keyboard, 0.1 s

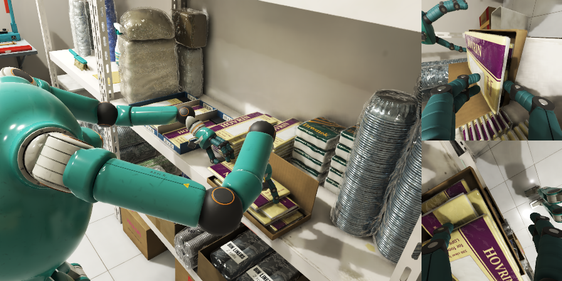R 156 653 780, 0 100 1, -98 1 -22, 126, tips 0 -77 144, 12 74 146, -12 74 146. L 88 657 1003, 66 46 -60, -27 88 38, 40, tips 0 29 145, 12 -28 147, -12 -28 146. Base. Camera 1564, 3 50 87, 100 -5 0

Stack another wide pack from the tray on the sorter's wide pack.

R> a4 w6
